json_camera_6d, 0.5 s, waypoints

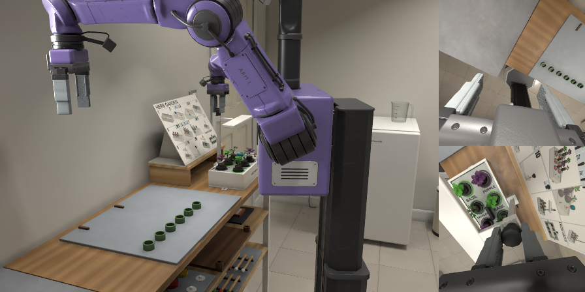R -4 -167 1894, 2 97 24, -80 -13 59, 32. L -325 -92 917, 1 97 24, 7 -24 97, 94. Base. Camera 613, -1 -97 -24
{"right": {"position": [-0.004, -0.167, 1.894], "rotation": [-0.605, 0.203, -0.769, -0.796, -0.126, 0.593], "gripper": 0.032}, "left": {"position": [-0.325, -0.092, 0.917], "rotation": [-0.997, -0.005, 0.072, 0.071, -0.243, 0.967], "gripper": 0.094}, "base": [0.000, 0.000, 0.000]}

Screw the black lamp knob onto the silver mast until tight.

{"right": {"position": [-0.004, -0.167, 1.895], "rotation": [-0.877, 0.131, -0.462, -0.479, -0.195, 0.856], "gripper": 0.029}, "left": {"position": [-0.324, -0.092, 0.917], "rotation": [-0.997, -0.005, 0.071, 0.070, -0.243, 0.967], "gripper": 0.094}, "base": [0.000, 0.000, 0.000]}
